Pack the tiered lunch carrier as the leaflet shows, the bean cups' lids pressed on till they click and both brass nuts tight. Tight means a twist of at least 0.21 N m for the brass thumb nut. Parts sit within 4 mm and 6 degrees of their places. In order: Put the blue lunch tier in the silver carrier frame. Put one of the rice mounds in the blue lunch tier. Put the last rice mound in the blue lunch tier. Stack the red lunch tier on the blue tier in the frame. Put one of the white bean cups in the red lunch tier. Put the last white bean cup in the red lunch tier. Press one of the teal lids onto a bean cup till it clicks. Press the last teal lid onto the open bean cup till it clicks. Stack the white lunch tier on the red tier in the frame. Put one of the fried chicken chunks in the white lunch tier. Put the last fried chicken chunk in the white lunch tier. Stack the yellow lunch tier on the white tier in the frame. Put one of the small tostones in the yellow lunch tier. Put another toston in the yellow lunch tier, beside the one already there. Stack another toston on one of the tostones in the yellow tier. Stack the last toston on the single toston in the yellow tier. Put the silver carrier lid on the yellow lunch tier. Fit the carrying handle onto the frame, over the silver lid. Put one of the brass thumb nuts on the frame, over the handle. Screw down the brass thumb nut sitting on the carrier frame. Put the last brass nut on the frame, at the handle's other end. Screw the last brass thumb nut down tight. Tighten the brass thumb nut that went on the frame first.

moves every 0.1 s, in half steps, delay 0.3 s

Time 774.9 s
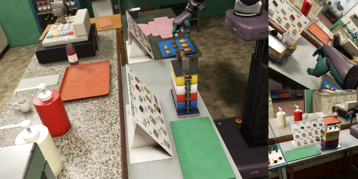C534 R549640576500600500401500486032t515514624i515580625m506543574r490540566l479539560e607514551

hold
hold
hold
hold
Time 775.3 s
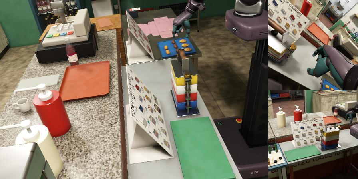C534 R549640576500600500401500486032t515514624i515580625m506543574r490540566l479539560e607514551

hold
hold
hold
hold
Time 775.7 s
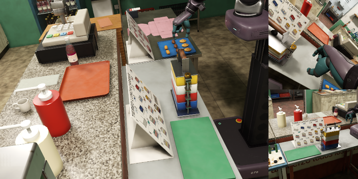C534 R549640576500600500401500486032t515514624i515580625m506543574r490540566l479539560e607514551

done
